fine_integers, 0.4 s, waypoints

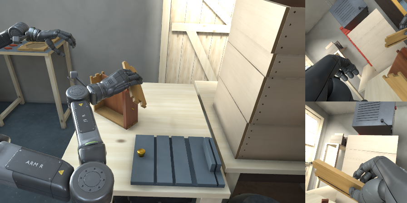R 554 -193 260, 84 21 -50, 54 -37 75, 4, tips 16 41 123, 22 60 123, 3 58 120, -12 81 122, -28 83 109. L 488 205 292, 52 -42 -75, -54 51 -67, 56, tips 15 -11 124, 21 -82 125, 4 -82 125, -13 -83 122, -28 -85 109. Base. Camera 96 -798 642, 59 61 -53, 73 -68 4
55404,-19283,25993,19253,14771,12865,364,1639,4054,12324,2197,6039,12276,273,5798,11982,-1248,8119,12192,-2787,8278,10919,48835,20508,29211,-10794,24378,-9084,5593,1524,-1123,12447,2088,-8187,12546,410,-8243,12530,-1276,-8279,12164,-2766,-8480,10934,0,0,0

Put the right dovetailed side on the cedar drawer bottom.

54931,-9263,25875,13697,16885,14146,0,1996,6991,10817,2081,4677,11707,437,4777,11387,-1243,8135,12194,-2781,8290,10917,48840,20512,29235,-10790,24375,-9096,5571,1529,-1104,12446,2086,-8205,12547,414,-8169,12527,-1273,-8315,12164,-2724,-8417,10935,-1,-17,2
